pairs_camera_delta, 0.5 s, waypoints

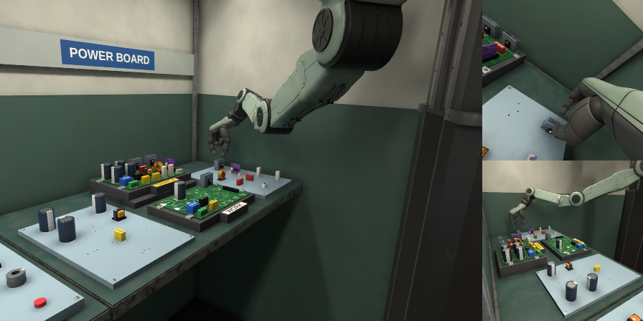R -95 -35 1342, -5 97 24, -82 -17 55, 15, tips 20 32 149, 20 80 150, 8 53 90, -13 49 80. Camera 370, 4 -97 -24

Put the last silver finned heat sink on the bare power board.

position x=+1 y=+25 z=+6 rotation rx=-0.1 ry=+2.8 rz=+0.7 grip=-6 thumb thumb_x=+0 thumb_y=+5 thumb_z=+0 index index_x=+1 index_y=-4 index_z=+0 middle middle_x=+0 middle_y=+0 middle_z=+0 ring ring_x=+0 ring_y=+0 ring_z=-1
